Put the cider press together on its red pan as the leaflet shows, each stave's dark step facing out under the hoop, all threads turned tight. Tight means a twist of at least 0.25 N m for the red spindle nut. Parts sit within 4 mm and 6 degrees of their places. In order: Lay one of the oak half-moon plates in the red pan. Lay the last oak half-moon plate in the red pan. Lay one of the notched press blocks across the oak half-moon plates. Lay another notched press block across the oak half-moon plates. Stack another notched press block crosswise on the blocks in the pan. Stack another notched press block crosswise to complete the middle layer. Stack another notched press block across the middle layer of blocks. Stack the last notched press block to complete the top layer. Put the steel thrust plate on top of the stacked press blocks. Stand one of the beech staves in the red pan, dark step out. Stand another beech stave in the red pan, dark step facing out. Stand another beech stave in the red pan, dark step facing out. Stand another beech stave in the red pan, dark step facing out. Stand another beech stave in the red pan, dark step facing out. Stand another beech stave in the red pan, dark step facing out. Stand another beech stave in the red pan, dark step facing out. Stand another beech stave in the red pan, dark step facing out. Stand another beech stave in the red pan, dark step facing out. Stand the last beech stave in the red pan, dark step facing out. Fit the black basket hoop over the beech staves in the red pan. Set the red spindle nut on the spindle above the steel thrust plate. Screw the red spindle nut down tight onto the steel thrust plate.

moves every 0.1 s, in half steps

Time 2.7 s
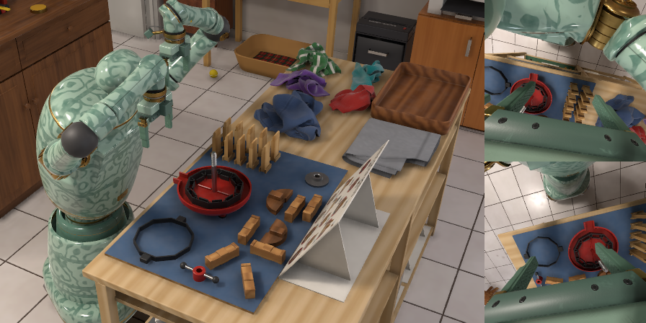C534 R443754655500600500544500590110e402721599 L448740722500600499544501590110e478721778

R498498501 L498500501
B502501500
R498500501 B506502500
B510503500
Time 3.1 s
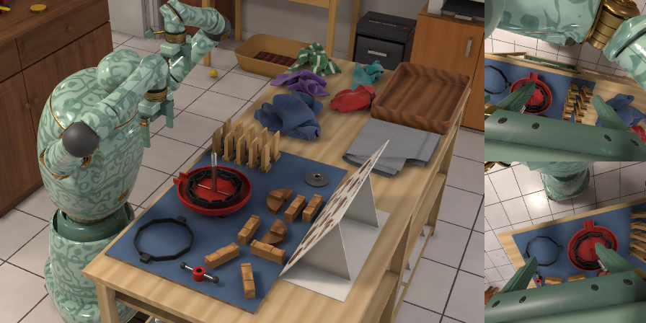C534 R444754655500600500544500590110e403721599 L450740722500600499544501590110e479721778

B511504500
L500498500 B509504500
B505502500
hold
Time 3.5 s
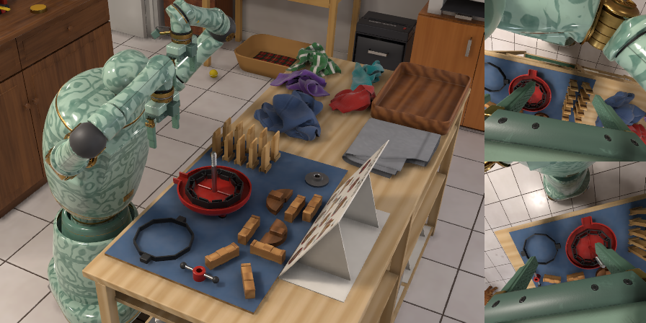C534 R448754655499600500544500590110e407721599 L454740722500600499544501590110e483720777

B502501500
hold
R503500501 B503501500
B504501500
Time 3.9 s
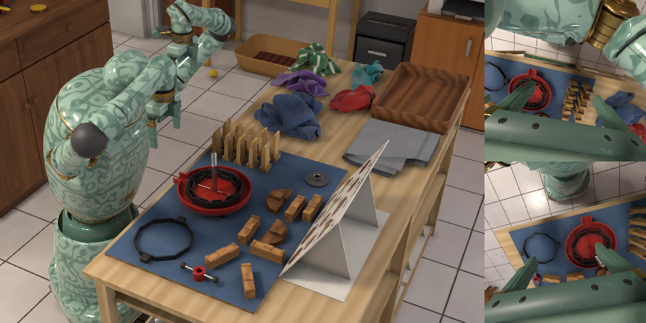C534 R449754655500600500544500590110e408721598 L454739722500600499544501590110e484721777

B505502500
B505502500
B506502500
B507502500
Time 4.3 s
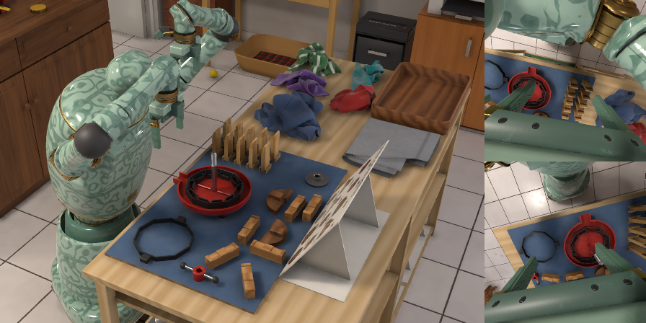C534 R452754654500600500544500590110e410721598 L457739721500600499544501590110e486721777

B507503500
B508503500
B509503500
B509504500
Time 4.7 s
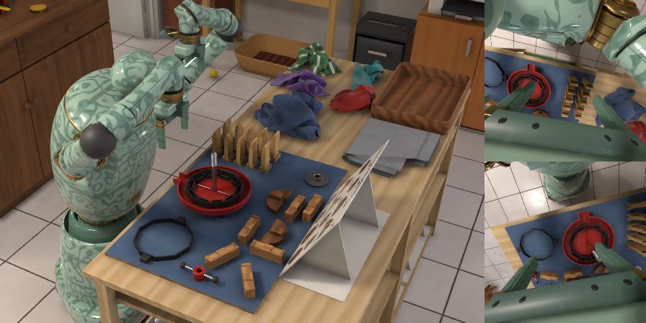C534 R455754654500600500544500590110e414721598 L461739721500600499544501590110e490720777

B509504500
B510503500
B510503500
B510504500
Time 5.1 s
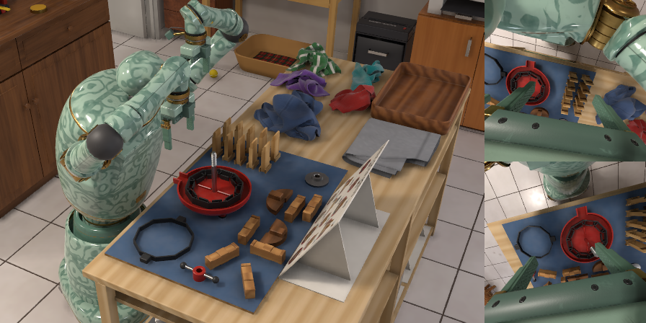C534 R460754653500600500544500590110e418721597 L465740720500600499544501590110e494720776

B510504500
B511504500
B510504500
B510504500
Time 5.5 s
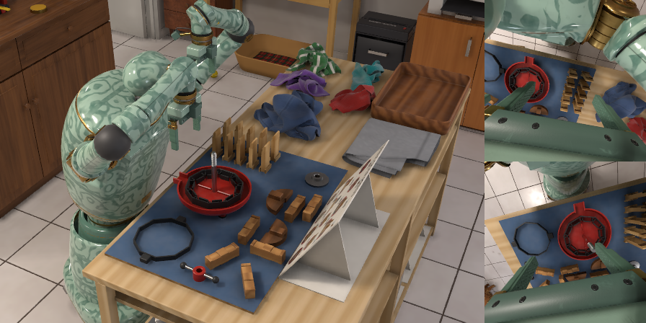C534 R465754653500600500544500590110e423721597 L470740720500600499544501590110e499720776

B510504500
B509503500
B509503500
B509503500
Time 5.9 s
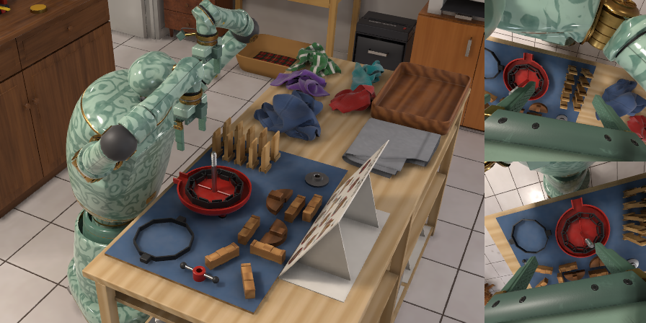C534 R469754653500600500544500590110e427721597 L474739719500600499544501590110e503721775

B508503500
B507503501
B507503500
B507502500
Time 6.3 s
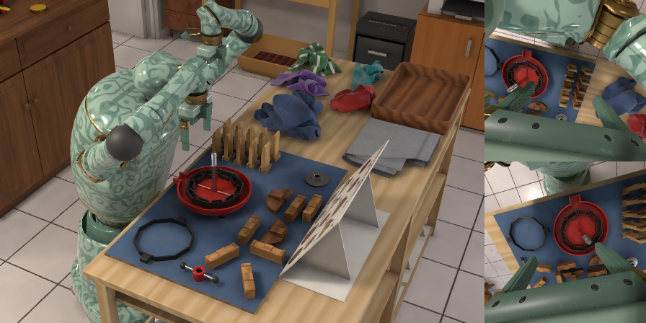C534 R472754653500600500544500590110e431721596 L478739719500600499544501590110e506720775

B506502500
B504502500
B503502500
B503501500
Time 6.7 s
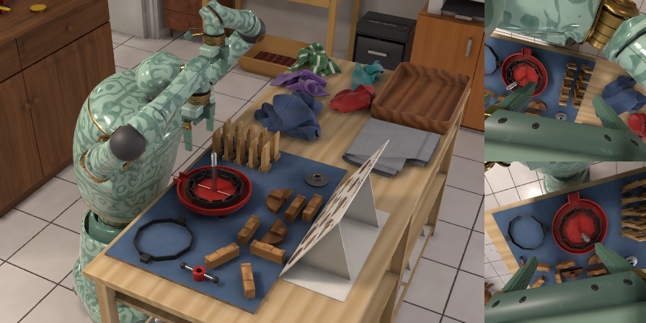C534 R474754653500600500544500590110e433721596 L479739719500600499544501590110e509720775

B503500500
hold
hold
hold
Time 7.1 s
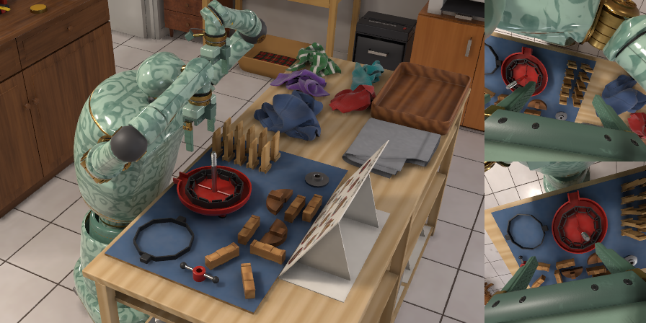C534 R475754652500600500544500590110e434721596 L480739719500600499544501590110e509721775

hold
hold
hold
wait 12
R507506495500514500460
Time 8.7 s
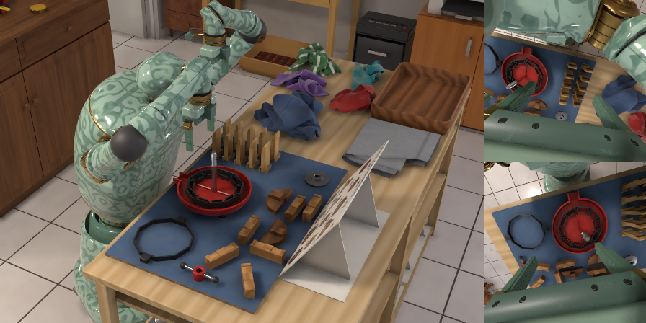C534 R475754652500600500544500590110e434721596 L480739719500600499544501590110e509720775

R518512490500530500460
R533522481500552500460
R547532473500572500485
R556540469502588499500
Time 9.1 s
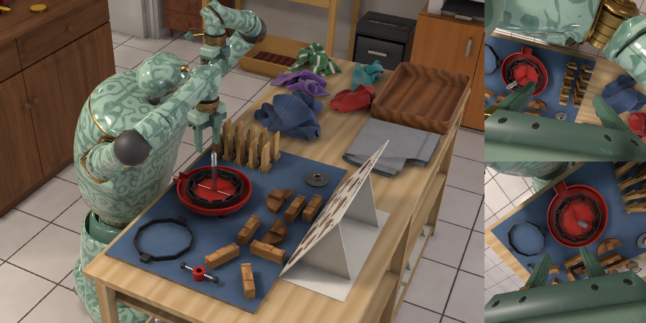C534 R481759648499600500573500568055e436724595 L480739719500600499544501590110e509720775

R561544465500596500500
R565544463499600498500
R563544464497600499500
R563544464497600499500
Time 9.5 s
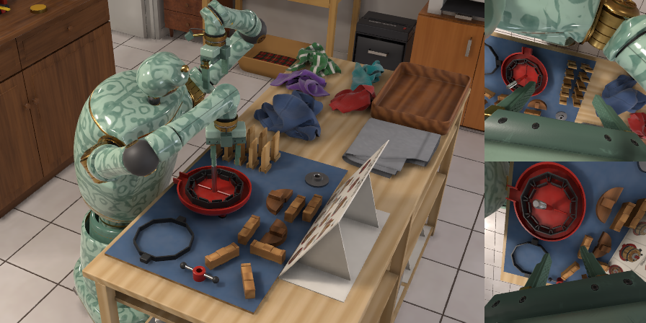C534 R495769640499600500600501502055e442731593 L480739719500600499544501590110e509720775

R565544463497600499500
R563544464496600500500
R562544462495600502500
R562544462493598505500
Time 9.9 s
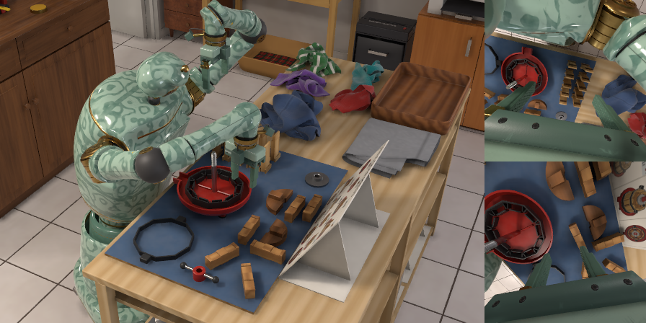C534 R509779632497600498574501433055e449737595 L480739719500600499544501590110e509720775

R561544465494598507500
R561544465493600510500
R559544465494598511500
R558544468499598513500
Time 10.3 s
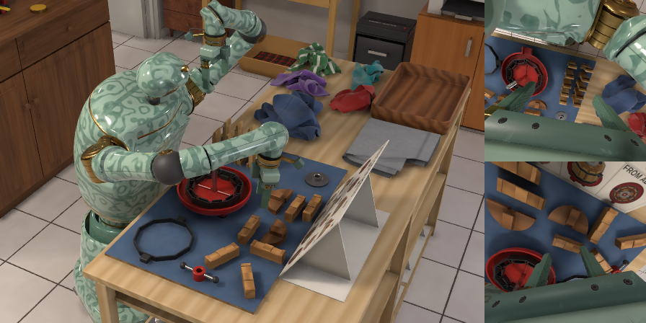C534 R521789624488599499510501401055e459744602 L480739719500600499544500590110e509720775

R557544471501594513500
R550546476502580510500
R538546481501560508500
R521538489502534504500
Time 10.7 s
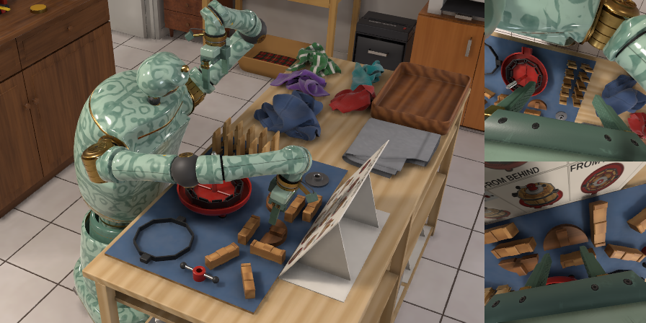C534 R532799619481598510453500412055e469753613 L480740719500600499544500590110e509720775

R509528496500514500500
R504522498
R501520502
R501512502
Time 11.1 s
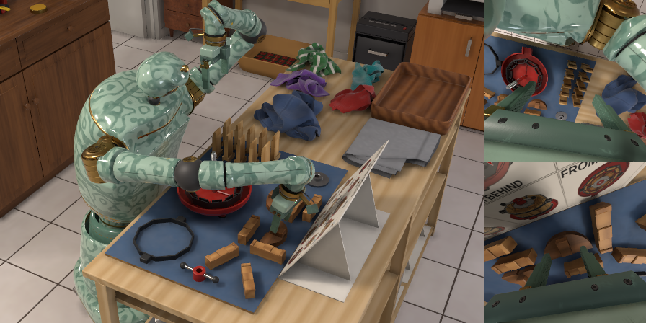C534 R533805618482598511447500415055e470757613 L480739719500600499544501590110e509720775

R500502500
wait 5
R498498501
hold
R498498501
hold
R498498501
hold
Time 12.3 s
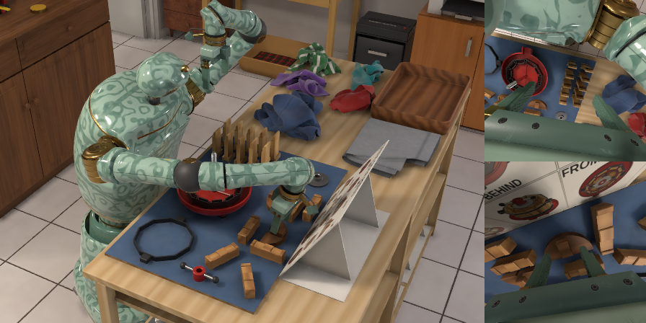C534 R533805618482598511447500415055e470757613 L480739719500600499544501590110e509720775

R501500502500492500500
R501506502500486500500
R502518504500486500500
R501530502500490500500
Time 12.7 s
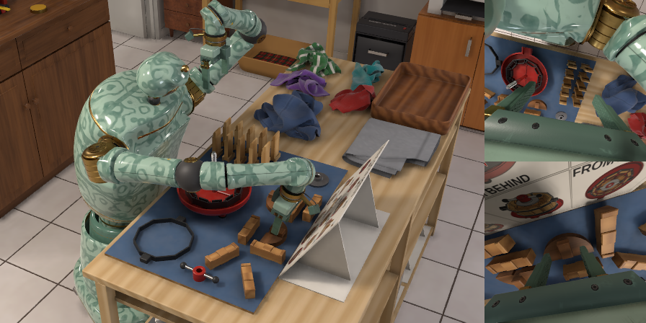C534 R533807619481598510454500411055e471758614 L480739719500600499544501590110e509720775

R500532500
R499526498500500500460
R500514500500500500460
R500504500500500500460
